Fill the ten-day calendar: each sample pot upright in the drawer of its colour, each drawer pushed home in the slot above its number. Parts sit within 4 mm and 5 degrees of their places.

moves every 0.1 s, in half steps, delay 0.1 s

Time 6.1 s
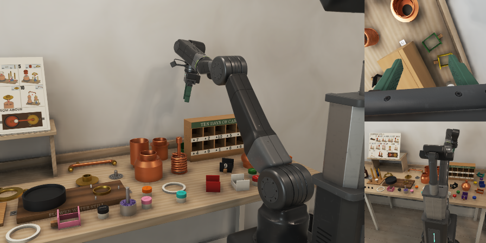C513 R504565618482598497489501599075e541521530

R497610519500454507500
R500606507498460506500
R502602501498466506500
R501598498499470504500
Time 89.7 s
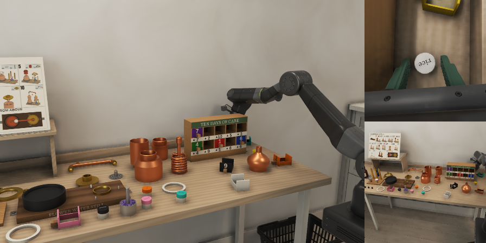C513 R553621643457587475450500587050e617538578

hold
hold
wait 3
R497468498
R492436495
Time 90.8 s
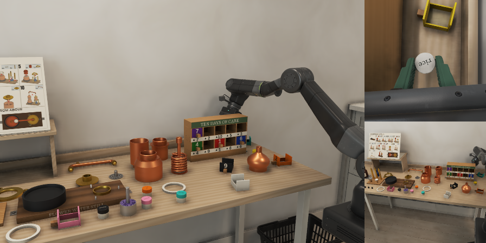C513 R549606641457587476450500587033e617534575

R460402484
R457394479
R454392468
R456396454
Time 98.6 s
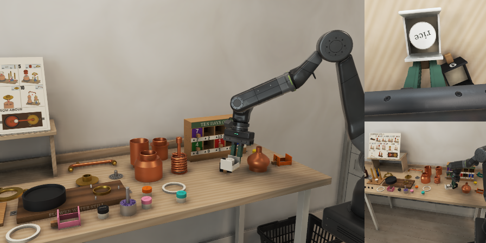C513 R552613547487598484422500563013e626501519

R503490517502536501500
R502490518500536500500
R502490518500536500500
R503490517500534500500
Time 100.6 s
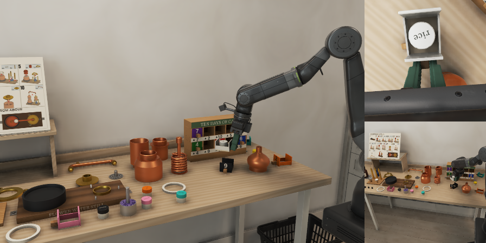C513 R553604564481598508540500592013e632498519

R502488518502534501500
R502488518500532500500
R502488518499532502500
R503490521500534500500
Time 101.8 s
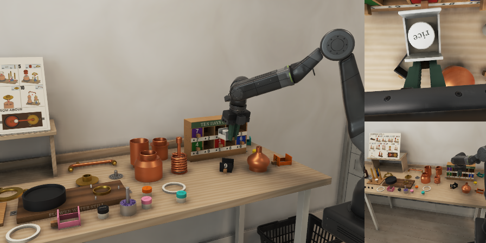C513 R553598578491598519590500544013e628500522

hold
R503498499
hold
R502498501
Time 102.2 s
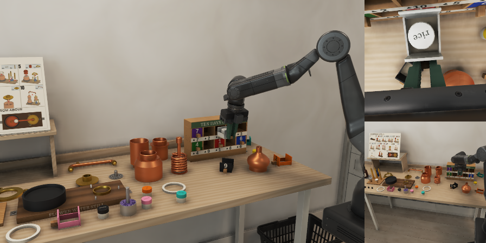C513 R553597582492598519591500541013e627501524

R497498508
R495498516
R493498522
R492498523
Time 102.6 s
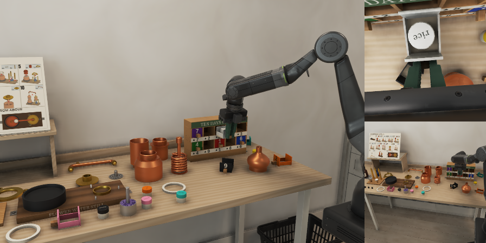C513 R551597584492598519591500541013e626502525

R491498525
R491498525
R490498527
R491500528
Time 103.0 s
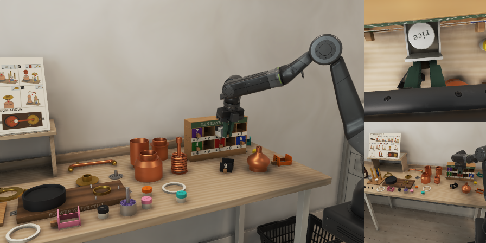C513 R549597589492598519591500541013e623504527

R490498529
R489498531
R489498531
R490498529
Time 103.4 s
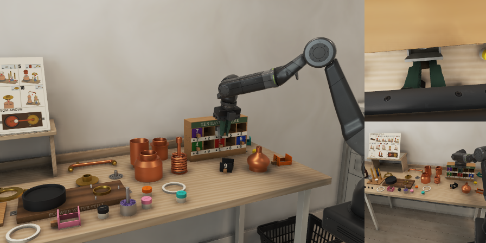C513 R546597595492598519591500541013e620506531

R492498526
R494500520501500503511
R498498511
hold
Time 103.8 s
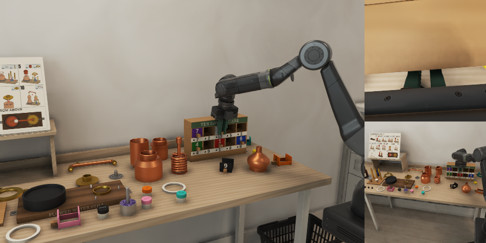C513 R545598599491598518591501541013e617508534

hold
hold
hold
R511492469500504500504
R517488434498508499509
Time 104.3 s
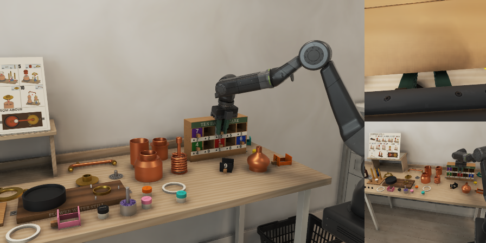C513 R544597600491598519591501541024e617508534

R499494406498514499500
R471508398497518498505
R453516393494524498500
R447516391494528498505
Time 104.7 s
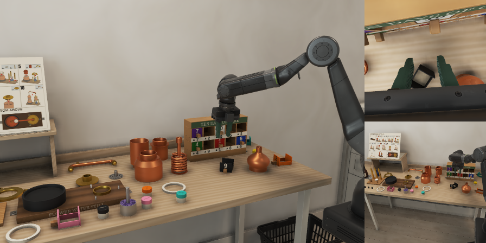C513 R543597582494598518595500532038e619505526

R449518392494530498500
R449518392491532499506
R450516393490534501500
R450516393492536502503
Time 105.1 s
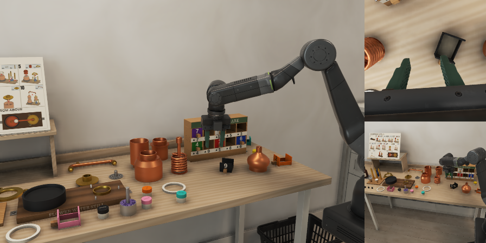C513 R532601559499599514599500511049e612508518

R449518392492536502500
R449518392492536502500
R448518394492534502500
R448516394492534502500
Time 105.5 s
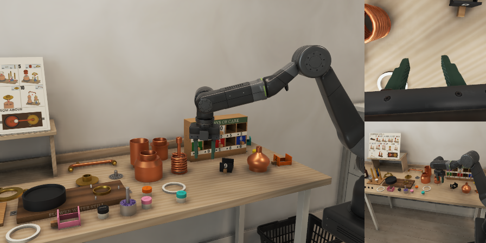C513 R520605536501600509599500484052e603513510

R448516394493532503500
R450516393493528503500
R451516396493524503500
R454516403495522504500
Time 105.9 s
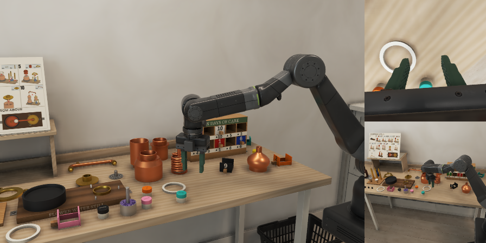C513 R509609513501600504592500461052e595520501

R462514420495516504500
R473508442496510502500
R485502471
R497500491
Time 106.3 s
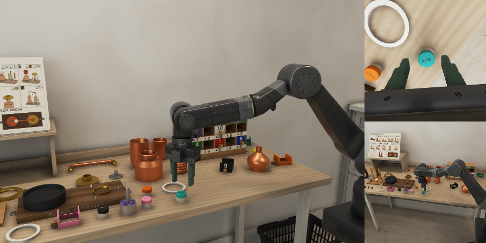C513 R501612496500600500587500450052e590527493

hold
hold
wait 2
R501498503
hold
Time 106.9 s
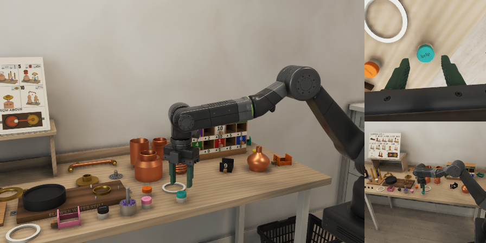C513 R500612495500600500587500450052e589528493

hold
hold
R503524499500502500500
R501548498500502500496
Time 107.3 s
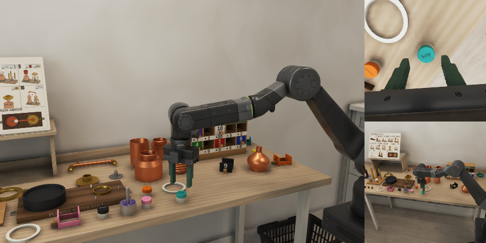C513 R500613495500600500587500450052e589528493

R503550499
R502534501
R503518502
hold
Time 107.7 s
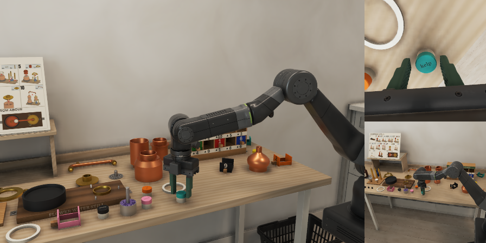C513 R500622495500600500586500449048e587530492

hold
R503496499500500500480
hold
hold
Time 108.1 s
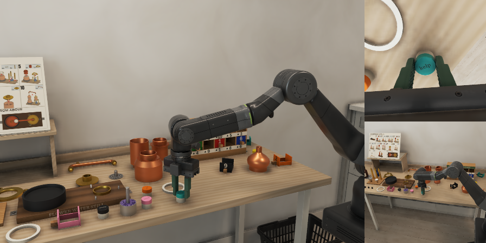C513 R500622495500600500586500449033e587530492

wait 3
R512464508
R524428518
R546404532
R565404543
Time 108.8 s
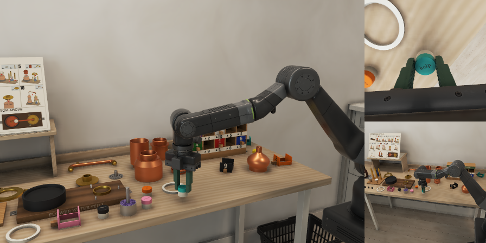C513 R502615496500600500586500449033e590526494

R574402548
R574402548
R573404550
R573404553
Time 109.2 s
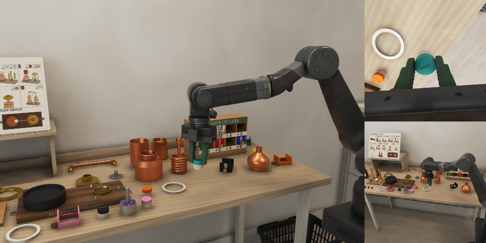C513 R516595506500600500586500449033e606511499

R575410561
R575418568
R576428578
R576436585
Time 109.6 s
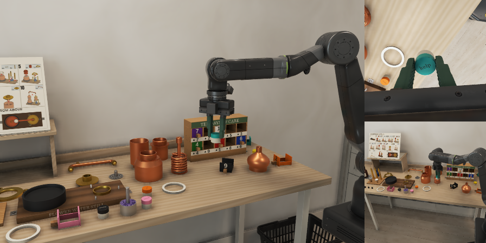C513 R532576519500600500586500449033e622501505

R575446594
R571456599
R570466605
R567474609
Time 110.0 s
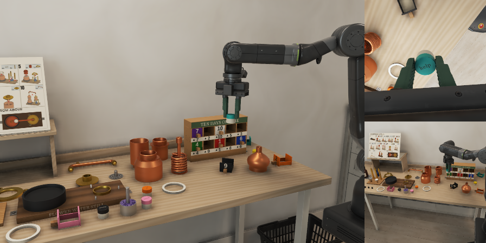C513 R547564538500600500586500449033e635496510

R565482612500506500500
R562488613502516501500
R561492614503522499500
R560496616501526498500
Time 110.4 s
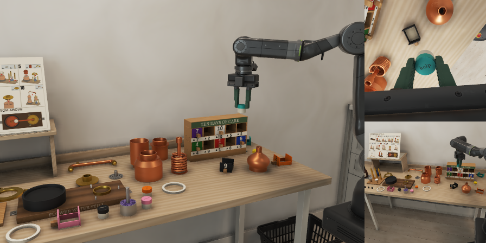C513 R561560562499600499583500445033e641495516

R559500618500530500500
R558502617500534500500
R556506615503536499500
R552512618503538499500
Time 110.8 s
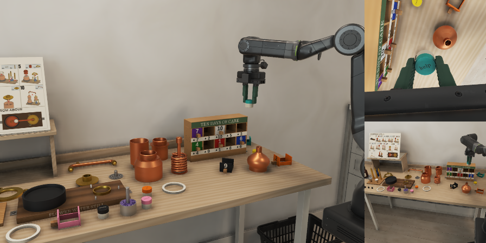C513 R573560587499600499570500428033e641496524

R548522617501540498500
R540534617500540500500
R531548613500540500500
R523558611503540499500
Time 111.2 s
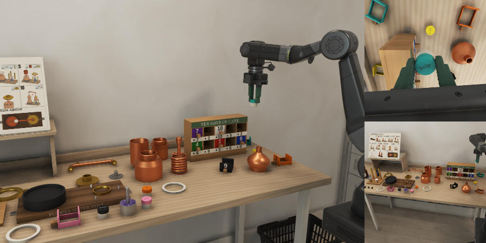C513 R583564612500600499546500411033e637501538

R513572604503538499500
R502582595502538501500
R492592585500536500500
R485598578502532501500
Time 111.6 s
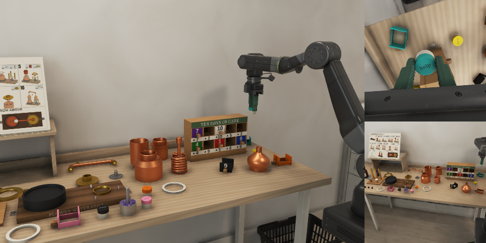C513 R586579635500600500519500402033e630511554

R477602568502528501500
R473598556502524501500
R473584542503518499500
R480562530503512499500
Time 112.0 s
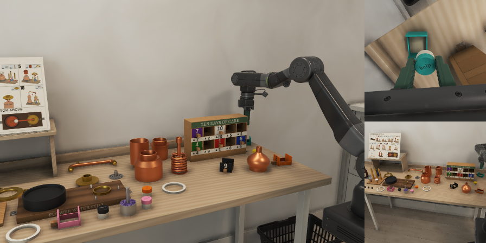C513 R581601651500600499497499400033e622525569

R488532514500506500500
hold
hold
hold
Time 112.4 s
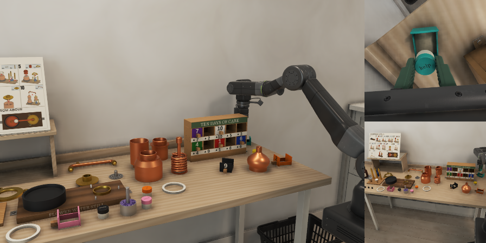C513 R578610655500600500491500400033e619531573

hold
hold
hold
R502498497
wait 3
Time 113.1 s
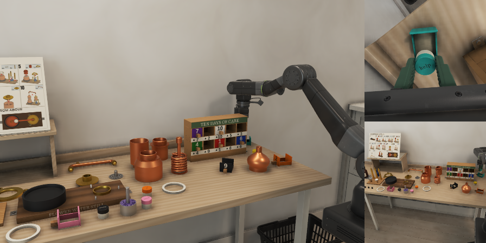C513 R578610654500600500491500400033e619531573

R516524498
R525550498
R523556498
R511544498502500501510
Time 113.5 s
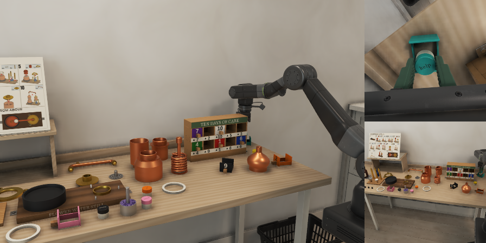C513 R582617654500600500492500400033e620531574

R504524498502500501509
hold
hold
hold
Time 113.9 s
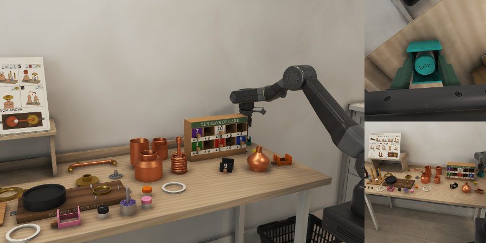C513 R582621654500600500492500400042e620532575

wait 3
R490472501
R477450502499500497493
R457458500499500490500
R444488502499500487488
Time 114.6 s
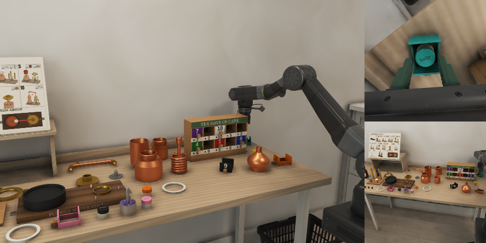C513 R580616654500600500491500400042e619532574

R454526501498500489500
R478552500499500494494
R498556499
R506542499
